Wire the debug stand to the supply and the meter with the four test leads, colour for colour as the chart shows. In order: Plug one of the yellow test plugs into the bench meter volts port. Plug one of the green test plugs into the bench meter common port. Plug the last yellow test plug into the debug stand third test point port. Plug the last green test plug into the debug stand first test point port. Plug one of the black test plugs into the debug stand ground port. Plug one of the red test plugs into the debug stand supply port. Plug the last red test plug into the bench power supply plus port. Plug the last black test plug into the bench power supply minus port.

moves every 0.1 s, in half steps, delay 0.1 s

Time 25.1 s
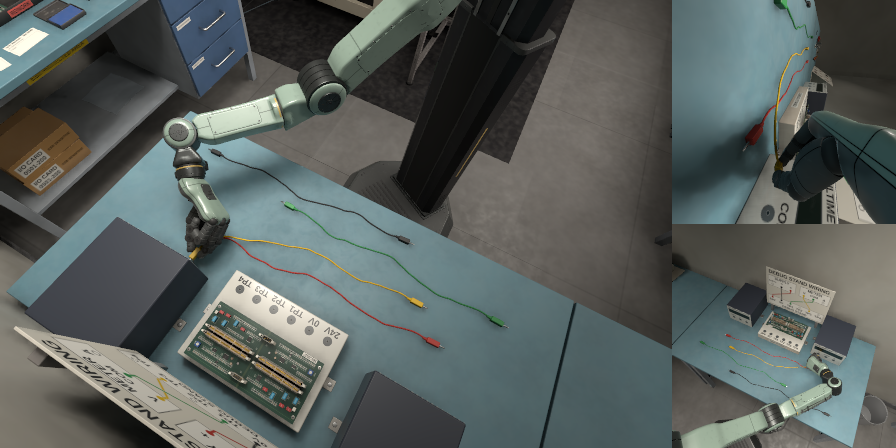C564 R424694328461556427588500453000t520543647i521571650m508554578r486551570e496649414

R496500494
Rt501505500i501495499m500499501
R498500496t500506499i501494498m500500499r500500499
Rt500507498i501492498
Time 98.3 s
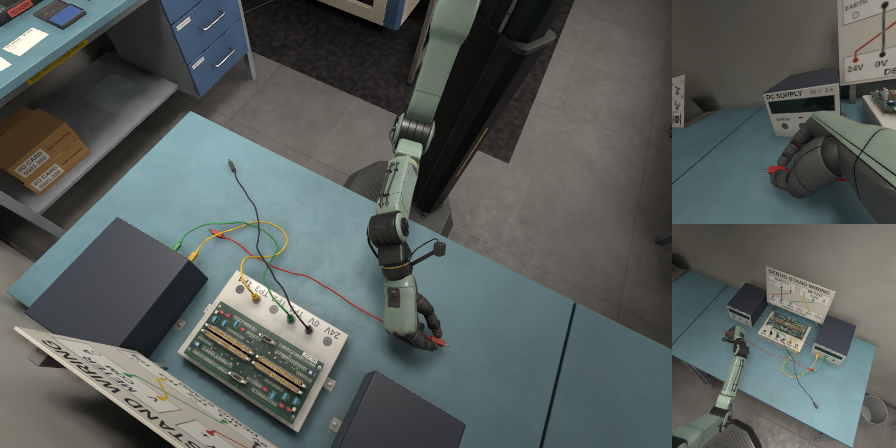C564 R561695278567565463455495411000t522542649i521570650m508554578r487550570e559680408

R526496502
R550494502
R572494502
R591492502
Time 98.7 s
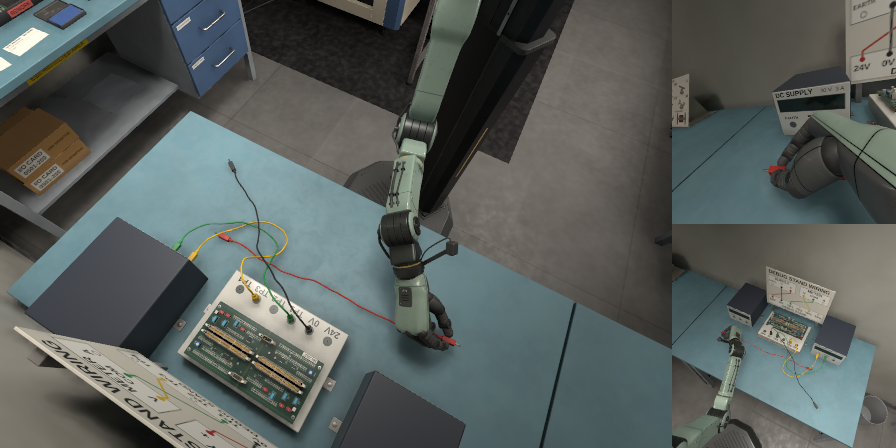C564 R571694279567565463455495411000t522542649i521570650m508554578r487550570e562681410

R601490504m500500501
R605490503t501508498i501492498
R607488503t502509498i501491498m500500499r500501499
R605486503t502511497i501490497r500501498
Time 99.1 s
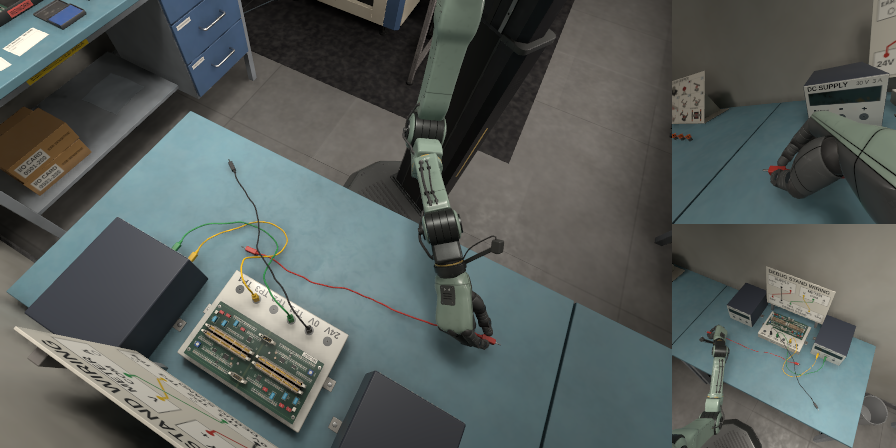C564 R594691279566565463455495411000t523543649i521570651m508553578r487551570e569682412

R604486501500498504500t502511496i502488496m500500498
R603480489501494512500t501512496i502487496
R594470472502492520500t501513496
R562460445502488526500i502487496
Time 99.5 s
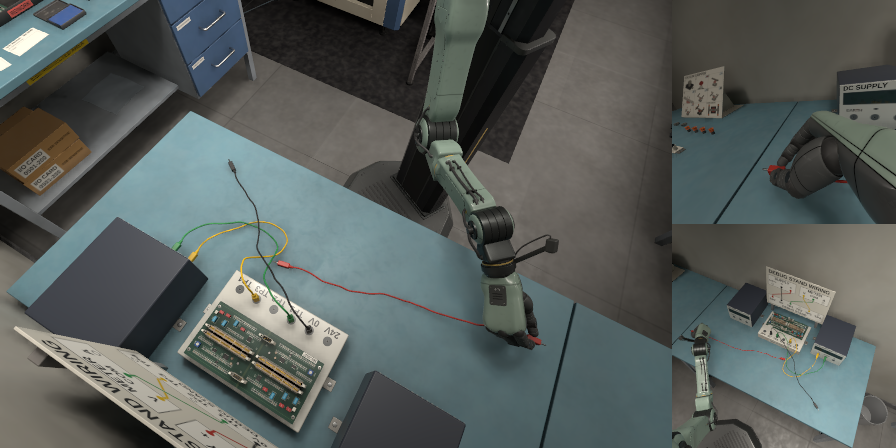C564 R616687277562571465459492409000t524543649i521569651m508554576r487551568e577680406

R524450424500486530500
R487446417500486530500m500501499
R457448423502488530500
R431454442502488530500
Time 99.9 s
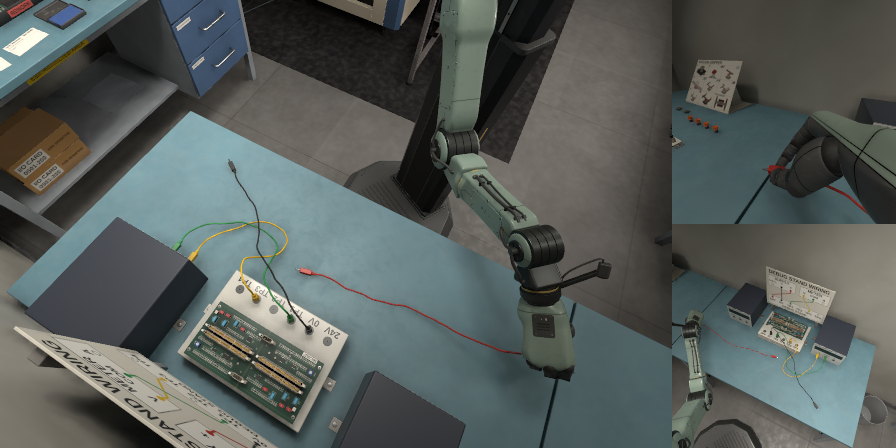C564 R617678262549582471470485406000t524543649i521569651m508554576r487551568e580671390

R415460463501488532500
R405470490501488532500
R403478512500488530500
R404484526500488530500t501511497i502489496
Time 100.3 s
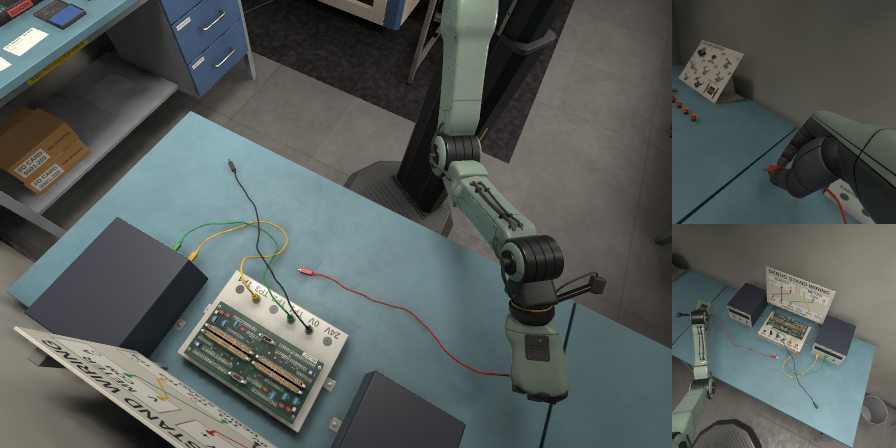C564 R597671256531592476483481403000t524543649i521569651m508555576r487551568e576662377

R404490534503486532500t501512496i502487495
R407492536503486532500t501513496
R407492536502488530500
R405492538502488530500
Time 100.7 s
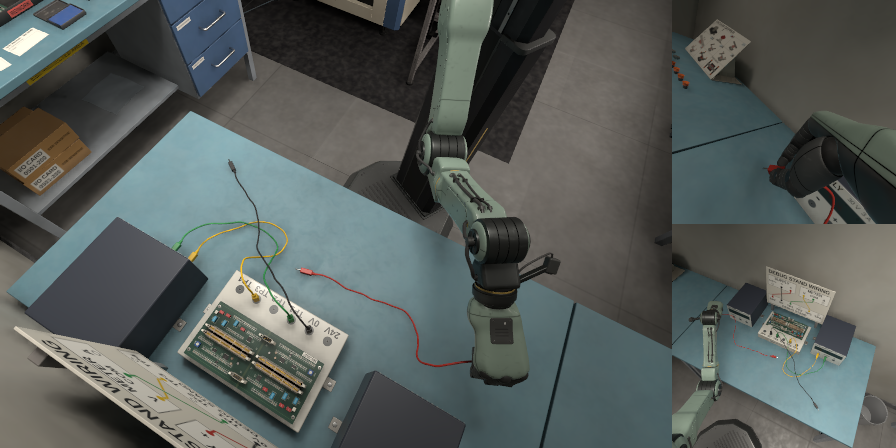C564 R572668264508597479499479402000t524543649i522569650m508555576r487551568e567664379

R405492538503488532500
R407492536503488532500
R406494534503488532500
R404498530503486532500
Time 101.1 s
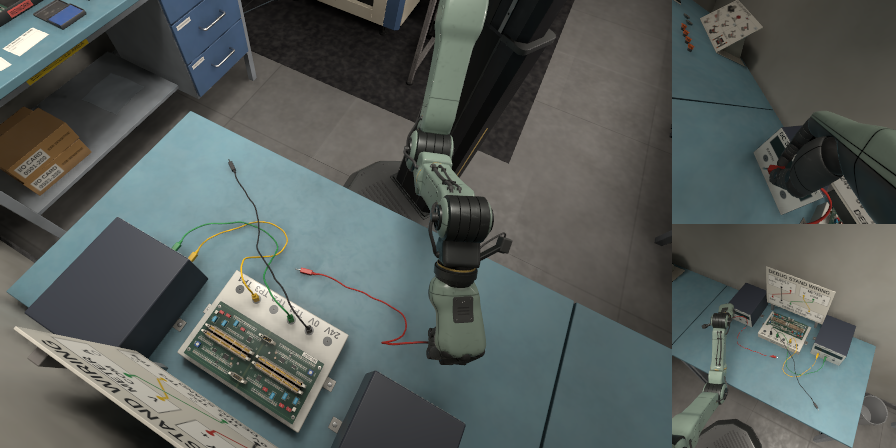C564 R553667272489597480512481403000t524543649i522569650m508555576r487551568e562665382

R402502526502486530500t501511497i502489497
R402506522502488530500t500510497i501491497
R401510516503488532500t498506498i501494498
R400516508503488532500i501493498m500499501
